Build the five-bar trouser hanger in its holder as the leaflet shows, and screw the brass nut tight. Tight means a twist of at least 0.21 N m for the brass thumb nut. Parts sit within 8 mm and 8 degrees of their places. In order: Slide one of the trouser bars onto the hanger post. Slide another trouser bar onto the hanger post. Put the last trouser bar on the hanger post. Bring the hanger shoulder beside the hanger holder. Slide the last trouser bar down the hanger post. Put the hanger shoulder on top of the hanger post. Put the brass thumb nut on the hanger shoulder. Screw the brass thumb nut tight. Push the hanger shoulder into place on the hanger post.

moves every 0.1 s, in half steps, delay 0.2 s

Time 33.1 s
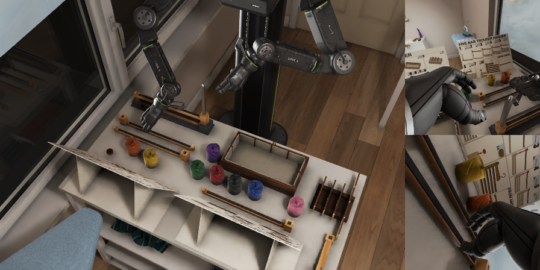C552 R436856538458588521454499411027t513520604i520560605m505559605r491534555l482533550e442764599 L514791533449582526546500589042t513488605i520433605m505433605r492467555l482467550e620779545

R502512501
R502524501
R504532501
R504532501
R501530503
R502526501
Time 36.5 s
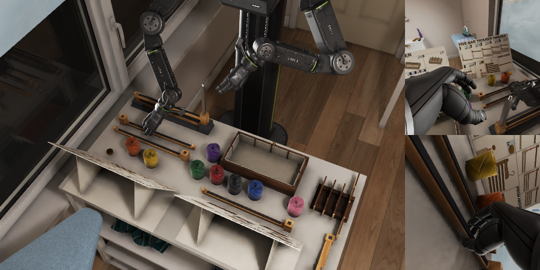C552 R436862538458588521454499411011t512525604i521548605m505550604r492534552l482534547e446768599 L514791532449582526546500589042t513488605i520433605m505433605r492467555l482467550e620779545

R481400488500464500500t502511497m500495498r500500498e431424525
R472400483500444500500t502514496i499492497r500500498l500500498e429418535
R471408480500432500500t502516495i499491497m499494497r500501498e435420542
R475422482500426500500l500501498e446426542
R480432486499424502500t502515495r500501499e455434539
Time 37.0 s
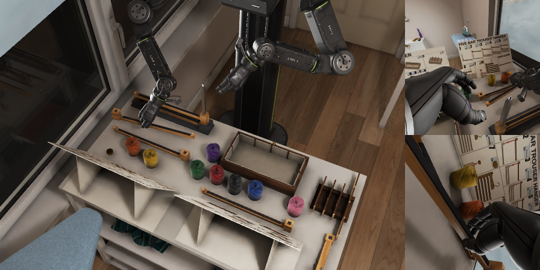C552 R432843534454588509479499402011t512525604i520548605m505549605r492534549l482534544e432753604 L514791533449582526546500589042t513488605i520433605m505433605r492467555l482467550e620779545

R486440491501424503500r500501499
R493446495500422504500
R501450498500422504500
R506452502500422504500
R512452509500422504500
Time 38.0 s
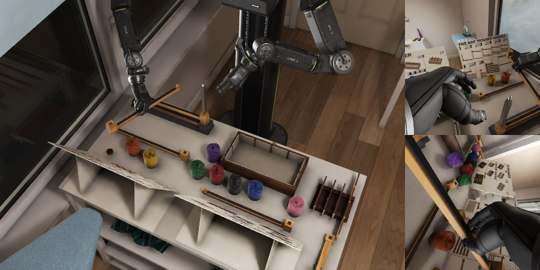C552 R432822532465585461575501434011t512525604i520548606m505549604r492535548l482535543e422731616 L514791533449582526546500589042t513488605i520433605m505433605r492467555l482467550e620779545

R538452529499422504500e496476509
R541452533499422502500e496492509
R544452536499422502500e497496514
R543452540500422500500e499498504
R544450542502422501500
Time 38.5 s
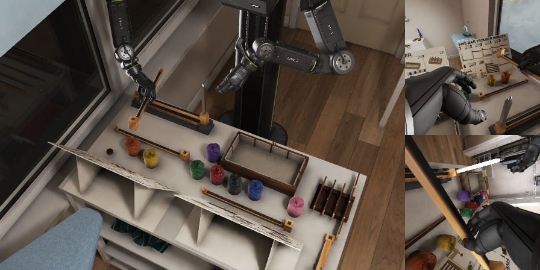C552 R441812537490584446599502485011t512525604i520548606m505549604r492535548l482535543e420727619 L514791533449582526546500589042t513488605i520433605m505433605r492467555l482467550e620779545

R548448544502422501500
R551446545504422500500
R553446546506422500500
R553446548508422501500
R553444548508422501500
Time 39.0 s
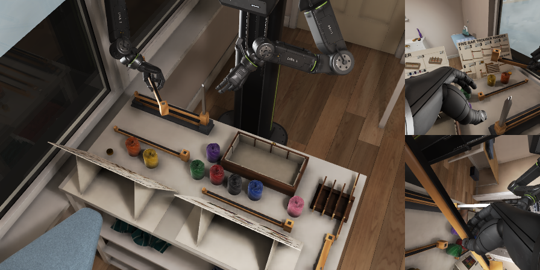C552 R453801546522584451589503545011t513525604i520548606m505549604r492535548l482535543e421723618 L514791533449582526546500589042t513488605i520433605m505433605r492467555l482467550e620779545

R553446548509424504500t503515495i498490496r500501499
R554450550511424504500e521456450
R542462542511436504500e522458453
R526476527509460504500
hold
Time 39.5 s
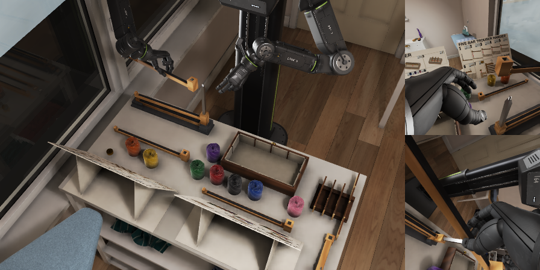C552 R463791556540587471557501582011t513525604i521548605m505549604r492536547l482535543e424715610 L514791533449582526546500589042t513488605i520433605m505433605r492467555l482467550e620779545

R504496506502494501500
hold
R501498503
hold
hold
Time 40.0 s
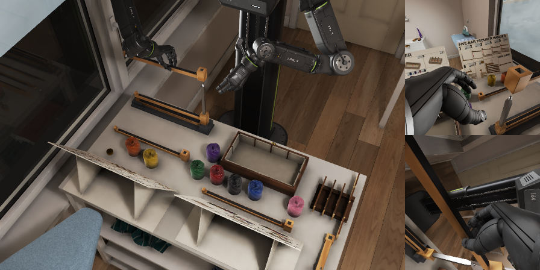C552 R465789558542588479546499589011t513525604i521548605m505549604r492536547l482535543e425714608 L514791533449582526546500589042t513488605i520433605m505433605r492467555l482467550e620779545

R504498501
R506498502
hold
hold
hold
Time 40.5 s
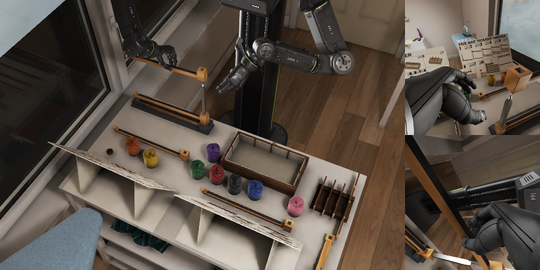C552 R466789558542588479546499589011t513525604i521548605m505549604r492536547l482535543e425714608 L514791533449582526546500589042t513488605i520433605m505433605r492467555l482467550e620779545

R501512503505500504500 L485508511
R503526503511502506500 L468518518
R503532503511502506500 L454526525
R501528503 L450526526
R501524503 L451524528
R501520503502500501500 L454522525
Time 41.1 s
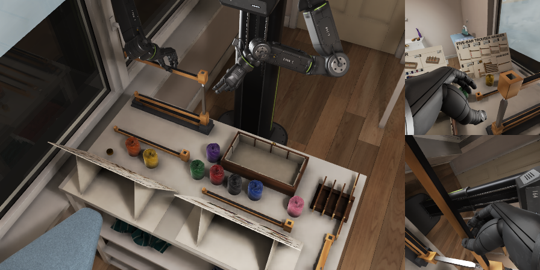C552 R466794558540590483547496588011t513525604i521548605m505549604r492536547l482535543e426716605 L508795536449582526546500589042t513488605i520433605m505433605r492467555l482467550e613784547

R503520503 L461516524
R501520503 L470510518
R502518501499500502500 L475504516
R502518501 L478504513
L480502514
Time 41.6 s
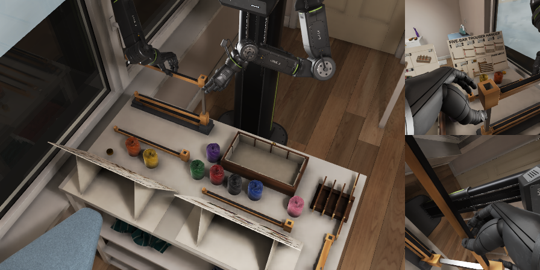C552 R466798559540590484547495588011t513525604i521548605m505549604r492536547l482535543e426718603 L500798540449582526546500589042t513488605i520433605m505433605r492467555l482467550e604789549

R503506503 L482502514
L488500510
L493500506
hold
hold
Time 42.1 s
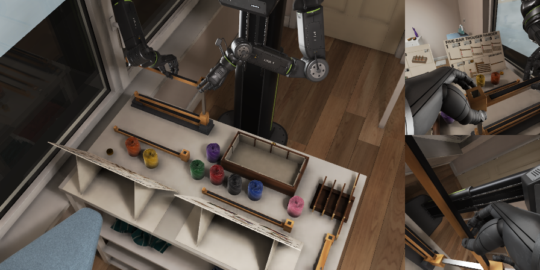C552 R466801559539591484547495588011t513525604i521548605m505549604r492536547l482535543e427719603 L495799542449582526546500589042t513488605i520433605m505433605r492467555l482467550e600790551

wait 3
L504498501
hold
L504500501
Ri497490496m500495498
hold
hold
Lt500497500i500503500m500503500
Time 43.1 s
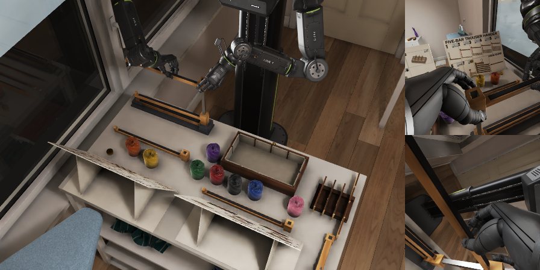C552 R466801559539591484547495588011t513525604i520548605m505549604r492536547l482535543e427719603 L495799542449582526546501589042t513488605i520433605m505433605r492467555l482467550e600790551

Lt500495500i500505500m500505500
Lt500495500m500505500
Lt500495500i500504500m500505500
Lt500496500i500504500m500505500
Lt500496500i500504500m500505500
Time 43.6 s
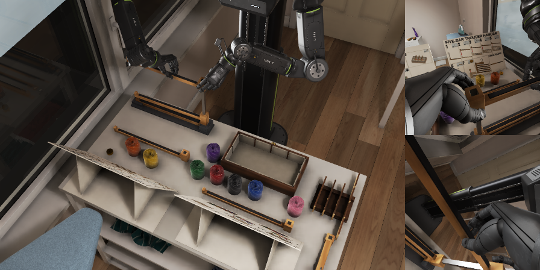C552 R466801559539591484547495588011t513525604i519548605m505549604r492536547l482535543e427719603 L495799542449582526546500589033t513484605i520438605m505438605r492467555l482467550e600790551

Lt500496500i500504500m500505500
Lt500495500i500504500m500503500
Lt500501500i500504501m500499500
Lt500496499i499501500m500502499
Lt501489497i499503499m500506498r500499499l500500499
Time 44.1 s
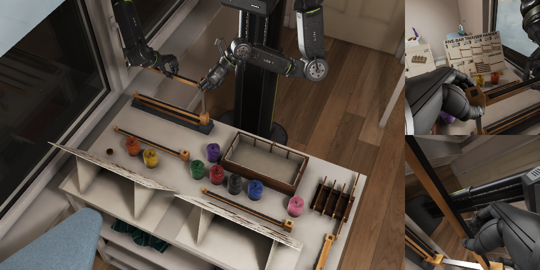C552 R466801559539591484547495588011t513525604i519548605m505549604r492536547l482535543e427719603 L495799542449582526546501589026t513481605i520443606m505442606r492467555l482467550e600790551

Lt501482495i499506498m500509497r500500497l500500498
Rt501515496 Lt501482495i499507498l501500498
R502506501 L503506503i499508498m500509497r500500498l501500498
R502514501 L503516503r500500498l501500498
R501522503 L504522501r500500498
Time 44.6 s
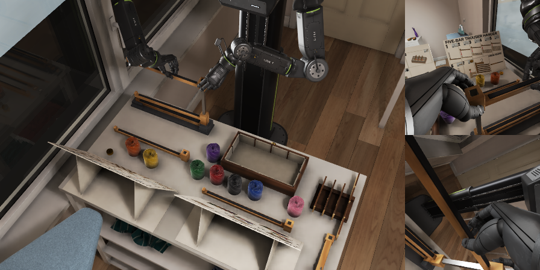C552 R466801559539591484547495588011t513525604i519548605m505549604r492536547l482535543e427719603 L495799542449582526546501589023t513479604i520443605m505443605r492467552l483467548e600790551

R503524503 L502524501r500500498l500500498e507498503
R503524503 L502524501e507496503
R504522501 L502522501r500500498l500500498e507498503
L504516501
R502506501
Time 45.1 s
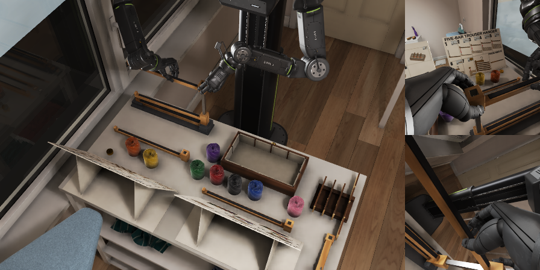C552 R466806559539591484547495588011t513525605i519548605m505549604r492536547l482535543e427722601 L495804542449582526546500589023t513479604i520443605m505443605r492467550l482467545e602790552

hold
Lr500499499l500499499
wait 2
R504500501t501508498i499495498m500498499
Rt501500500i500499500m500499500 Lr500499499l500499499
Rt500499500i500501500m500501500
Rt500499500i500502500m500502500
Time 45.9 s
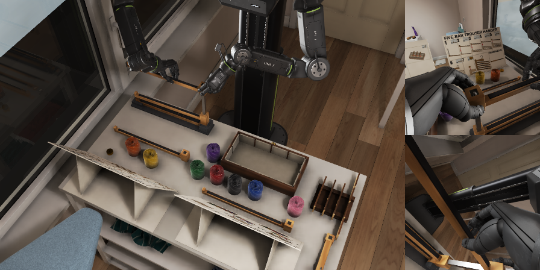C552 R466807559539591484547495588013t513523605i519549606m505550605r492536547l482535543e427723601 L496805542449582526546500589023t513479604i520443605m505443605r492465548l482466543e602790552

Rt500498500i500502500m500503500
Rt500498500i500503500m500503500 Lr499499500
Rt500493500i500511500m500509501r500499503l500500502
Ri500511500m500509501l500499503
Rr500498506l500498505
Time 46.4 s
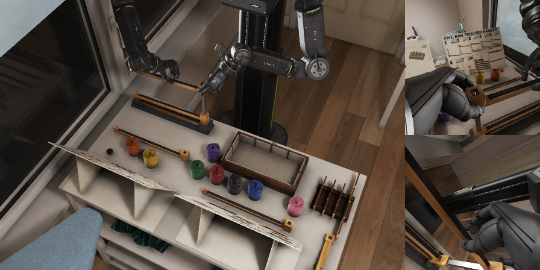C552 R466807559539591484547495588021t513520605i519554606m505554605r492536547l482535543e427723601 L495805542449582526546500589023t513479604i520443605m506443605r491465547l482465543e602790552

Rm500504500
Rr500500503l500500503
Rr500500502l501500501
Ri501500500r500500502l501500501
Rt500501500l501500501
R502482501l500500501 L502516501
R502456501l500500501 L502546501
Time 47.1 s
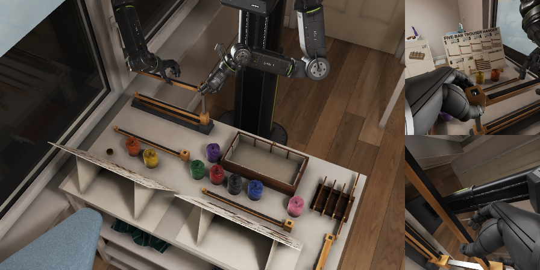C552 R466807559539591484547495588034t513516605i520562606m505562605r492534554l482533549e427723601 L495805542449582526546501589023t513479604i520443605m506444605r491464547l482465543e602790552

R500440494503514503500 L504574501
R496444481508536507500 L504588501
R490464469514556509500 L504594501
R485484460519568512500 L504594501e505510521
R484502458522572510500 L504590501e499508519
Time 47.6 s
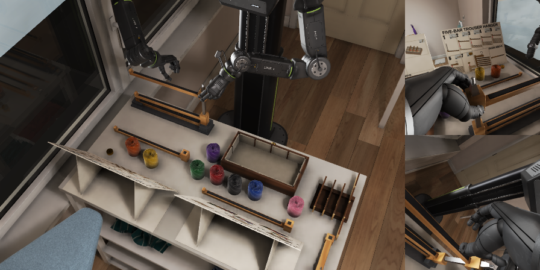C552 R465798557534592482557495582033t513517605i520562606m505562605r492534555l482533550e426718604 L495817542449582526546500589023t513479604i520443605m506444605r491464547l482465543e604792557

R482514457524574509500e498520499 L502582501e496508518
R482522457526574505500e497536503 L504566501
R482528457526574504500e497540501 L504546501
R486526465521560501500 L502524501
R491516478512538502500 L502510501
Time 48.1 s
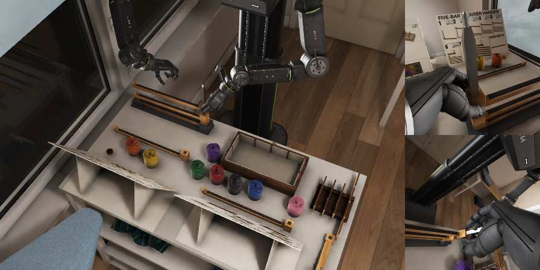C552 R461800547519597485591489540033t513517605i520562606m505562605r492534555l482533550e426722604 L495835542449582526546500589023t513479604i520443605m506444605r491464547l482465543e604794561

hold
hold
hold
hold
hold
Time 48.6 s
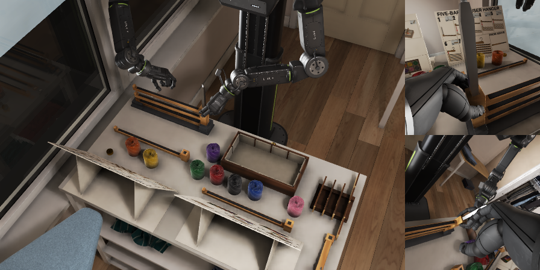C552 R459803544515598488598487518033t513517605i520562606m505562605r492534555l482533550e426724604 L495837542449582526546501589023t513479604i520443605m506444605r491464547l482465543e604794561

R494514487509524499500t500503500i500497500m500497500 Lt501487497i500506498m499506498
R486528474519548496500t500505499i499496499m500498499 Lt500496499i500502499m500502499
R482542463524564494500t500502500i500498500m500498500 Lt500501500i500499500m500499500
R480546458526570493500m500499500 Lt500501500i499498500m500499500
R479550460524572492500 Lt500501500i500498500m500498500
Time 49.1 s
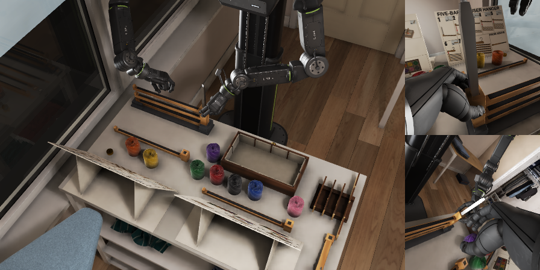C552 R456808539515599495598484491027t513520604i520559605m505560605r492534555l482533550e427727602 L495837542449582526546501589026t513481605i520442605m505443605r491464547l482465543e604794561

R480554462523574490500 L507498498t500502500i500497500m500497500
R479556464522574487500 L528488489t500505500i500494500m500494500r500500501l500500501
R479558464520574486500 L549474478t500509500i500492500m500492500r500501504l501502502
R481560465520574486500 L557444474t500506500i500494500r500501503l500501503
R483562466518576486500 L555414474t500503500r500501505l501502504
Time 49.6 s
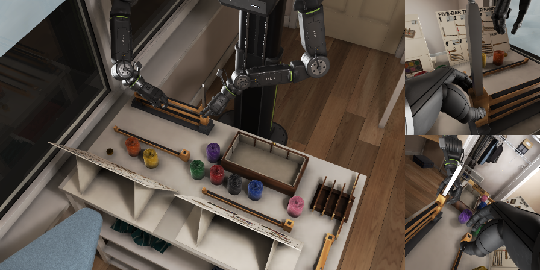C552 R452819532522597502581482444028t513519605i520560606m505560605r492534555l482533550e429736600 L499835540449582526546501589037t513486605i520436605m505437605r491465549l482466544e607793560

R483564470515576484500 L546386479r500501504l500501505e550456453
R485564473513576483500 L541374483t500499500r500501504e541452447
R486564475511576483500 L537366486r500500502
R487566478511576483500 L535366487r500500501
R489566479508578484500 L535366487r500500501
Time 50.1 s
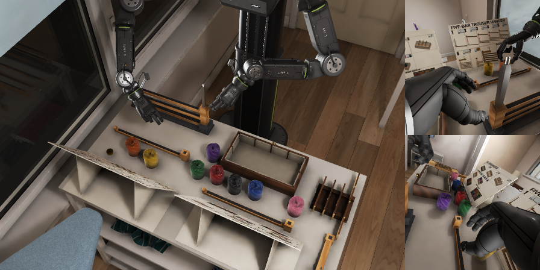C552 R449832525535594498538484409028t513519605i520560606m505560605r492534555l482533550e431747601 L509813535449582526546501589043t513488605i520433605m505433605r491466555l482468549e618784551

R492566482508578484500 L535372487
R494564483508578486500 L524408492
R497564486505578487500 L514450497
R501568487505576487500
R503570493504570489500
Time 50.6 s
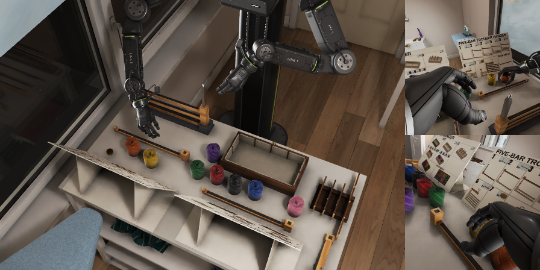C552 R447847519541589481476490403028t513519605i520560606m505560605r492534555l482533550e436759604 L515791533449582526546501589042t513488605i520433605m505433605r491466555l482468550e621777543

R503552499505550493500
R501528503
hold
hold
hold
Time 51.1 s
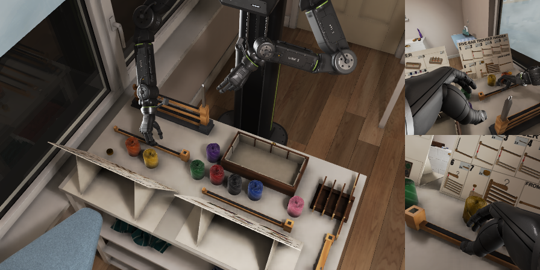C552 R447855518538588472451494413028t513519605i520560606m505560605r492534555l482533550e442771608 L515791533449582526546500589042t513488605i520433605m505433605r491466555l482468550e621776543

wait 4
R499498502
hold
hold
R501498503
hold
hold
R501512503
R501526503
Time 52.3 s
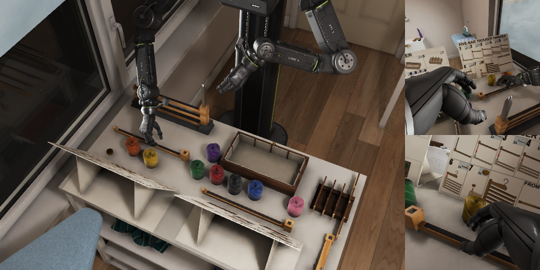C552 R447855518538588472451494413028t513519605i520560606m505560605r492534555l482533550e442771608 L515791533449582526546500589042t513488605i520433605m505433605r491466555l482468550e621776543

R501534503
R501532503
R501532503
R501528503
R502518501
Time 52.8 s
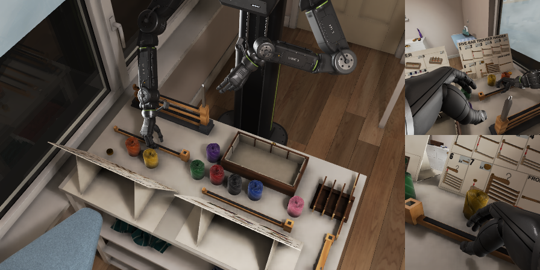C552 R446862519538588472451494413028t513519605i520560606m505560605r492534555l482533550e448775606 L515791533449582526546500589042t513488605i520433605m505433605r491466555l482468550e621776543

hold
R501502503
hold
hold
Rt500506500i500493500m500495500
hold
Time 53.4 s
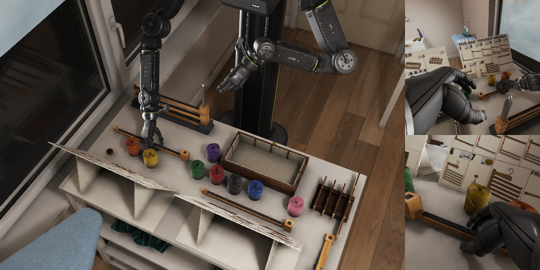C552 R447864518538588472451493413028t513519605i520560606m505560605r492534555l482533550e450776604 L515791533449582526546500589042t513488605i520433605m505433605r491466555l482468550e621776543

Ri500493500
Rt500505500i500493499m500495500
Rt500505500i499492499m500495500
Rt500503500i499498499m500495500
Rt500500499m499495500
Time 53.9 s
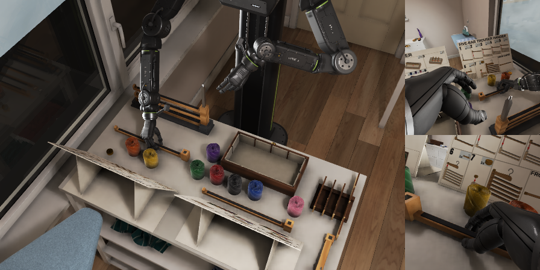C552 R446864518538588472451493413015t513525605i521551606m506554605r492534555l482533550e450776604 L515791533449582526546500589042t513488605i520433605m505433605r491466555l482468550e621776543

Rm499495500
Rm500494500
hold
Rt500502500m500498499
Rt501509498i500497499m499497498l500500499
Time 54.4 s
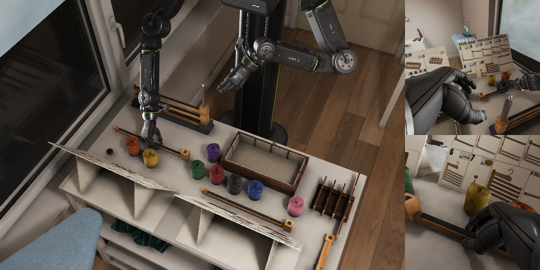C552 R446864518538588472451493413014t513524605i520551605m506550606r492534555l482533550e450776604 L515791533449582526546500589042t513488605i520433605m505433605r491466555l482468550e621776543

Rt501515495i499494498m499494496r500500497l500500498
Rt501518494i499493497m499492496
R500494504t501516495i499492498l501500498
R500480504r500500498l501501498
R501456503t501513496i499494498m499493497r500500498
R503428503t501510497i499495498m499494498r500500498l500500498
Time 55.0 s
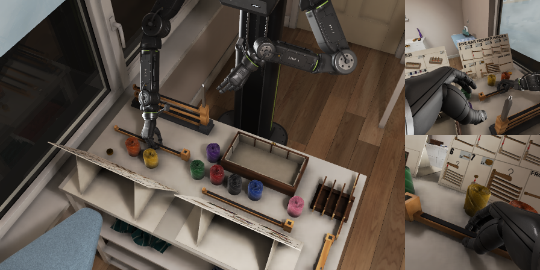C552 R446863519538588472451494413011t513526604i520550605m506550605r492534552l483533547e449776605 L515791532449582526546500589042t513488605i520433605m505433605r491466555l482468550e621776543

R505402510t502512497m499493498r500500498l500500498
R512382519500502500500t502514496i499493498m500492497r500500498
R518370532t502516494r500500498l500500498
R525366542501502498500r499501498l500501498
R528368549
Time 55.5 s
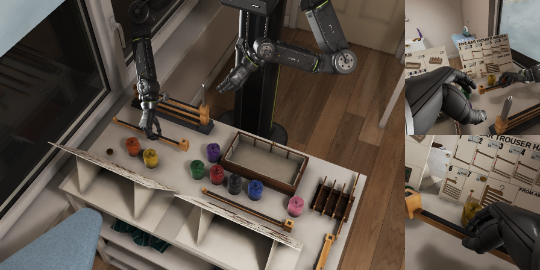C552 R448844521537589471450493414011t513526604i520550605m506550606r492534549l482534544e434765615 L515791533449582526546500589042t513488605i520433605m505433605r491466555l482468550e621776543

R531370554500500496500t501515495i498492497m499492496e447422555
R532372557500500494500e455422558
R532374561500498494500r500501499
R532378568502498494500
R534382573502496494500
